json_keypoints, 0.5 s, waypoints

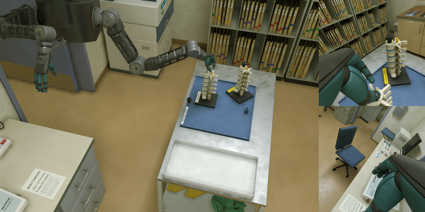R 591 72 589, 3 2 -100, 99 -12 3, 96, tips 15 -12 123, 21 106 124, 4 106 125, -13 107 122. L 82 862 292, 18 30 -93, 82 -57 -2, 8, tips 15 -30 124, 16 -64 125, 7 -44 74, -10 -40 66. Base. Camera 1668 710 1604, -68 -8 -72, -9 100 -2
{"right": {"points": [587.8, 69.3, 709.4, 533.8, 78.9, 587.9, 649.0, 65.6, 591.0], "thumb": [15.0, -12.0, 123.1], "index": [21.1, 105.7, 124.2], "middle": [4.0, 106.3, 125.3], "ring": [-12.5, 106.7, 121.6]}, "left": {"points": [59.4, 825.8, 404.5, 93.1, 854.1, 292.0, 69.9, 870.3, 292.6], "thumb": [15.1, -30.3, 124.3], "index": [15.7, -63.7, 125.0], "middle": [6.6, -43.5, 73.7], "ring": [-9.7, -40.2, 65.9]}, "base": [0.0, 0.0, 0.000]}

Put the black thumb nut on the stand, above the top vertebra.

{"right": {"points": [587.8, 69.2, 709.4, 533.8, 78.8, 587.9, 649.0, 65.5, 591.1], "thumb": [14.9, -12.0, 123.1]}, "left": {"points": [34.3, 784.5, 430.3, 68.0, 812.8, 317.8, 45.0, 828.8, 318.4], "thumb": [15.1, -30.4, 124.3], "index": [15.6, -63.5, 125.0], "middle": [5.7, -43.3, 73.4], "ring": [-9.8, -40.4, 65.6]}, "base": [0.2, 0.0, 0.000]}
